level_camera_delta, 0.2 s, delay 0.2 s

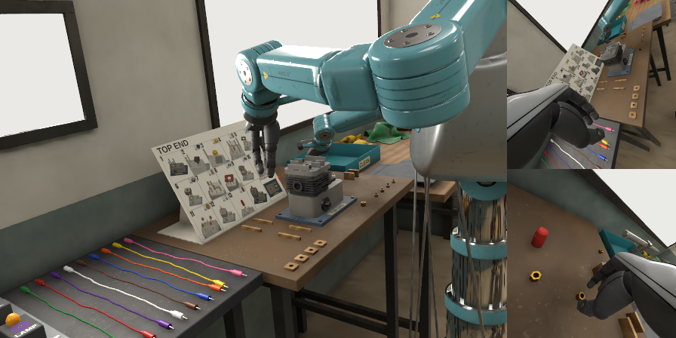R 178 465 1520, 0 100 0, -10 0 99, 15, tips 15 25 124, 15 68 126, 6 43 75. L 5 222 812, 0 100 0, 21 0 -98, 18, tips 15 -30 124, 21 -63 126, 4 -63 126. Base. Camera 498, -3 26 96, 99 10 0

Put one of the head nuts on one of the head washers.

R499517500500501500499t500500500i500500500m500500499 L500500500500500500501t500500500i500500500m500499500
